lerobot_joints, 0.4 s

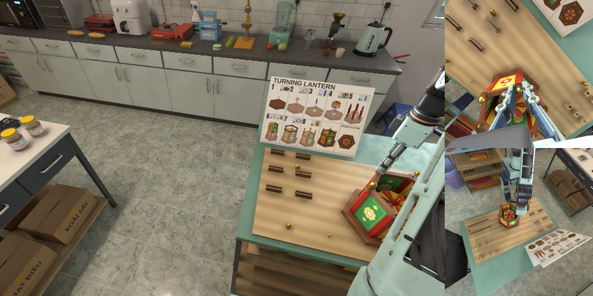R joints 20 37 -6 82 4 61 -86, 549 -227 202, 0 0 -100, 87 -50 0, 17. Torso joints 402. Base. Camera -1 155 720, 68 17 -71, 25 -97 0
{"j1.pos": 19.9, "j2.pos": 37.2, "j3.pos": -5.7, "j4.pos": 82.1, "j5.pos": 4.1, "j6.pos": 60.9, "j7.pos": -86.4, "grip.pos": 12, "t1.pos": 401.5, "forward.pos": 0.0, "left.pos": 0.0, "turn_left.pos": 0.0}

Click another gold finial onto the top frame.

{"j1.pos": 20.0, "j2.pos": 37.8, "j3.pos": -5.7, "j4.pos": 82.2, "j5.pos": 4.2, "j6.pos": 60.2, "j7.pos": -86.5, "grip.pos": 6, "t1.pos": 401.5, "forward.pos": 0.0, "left.pos": 0.0, "turn_left.pos": 0.0}
